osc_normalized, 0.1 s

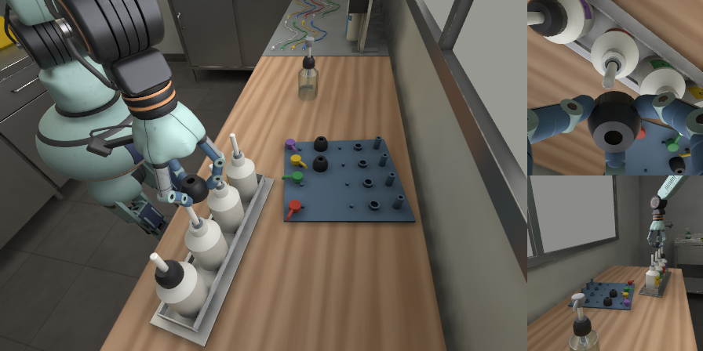R 434 -271 243, 3 -3 -100, 2 100 -3, 37, tips 0 -27 146, 23 13 146, -23 13 146. Base. Camera 642 -504 556, -23 64 -73, 97 23 -10

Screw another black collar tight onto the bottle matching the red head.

[-0.016, -0.022, -0.006, 0.000, 0.000, 0.000, 0.69, 0.000, 0.009, -0.002, -0.018, -0.009, -0.009, 0.010, -0.011, -0.006, 0.000, 0.000, 0.000]
